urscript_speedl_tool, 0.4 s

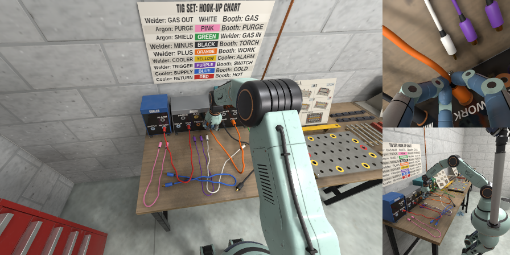R 123 615 591, -1 99 17, -56 -15 81, 2, tips 0 -4 146, 14 8 146, -6 2 141. Base. Head -8 46. Camera 685, 0 72 70, 100 0 0

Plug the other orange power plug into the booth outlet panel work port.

speedl(in_tool([-0.006, 0.011, 0.003, 0.00, 0.00, 0.00]), a=5)
rq_move(217)
set_thumb([0.000, 0.000, 0.000])
set_index([0.000, 0.000, 0.000])
set_middle([0.000, 0.000, 0.000])
set_base([0.000, 0.000, 0.000])
set_head([0.00, 0.00])
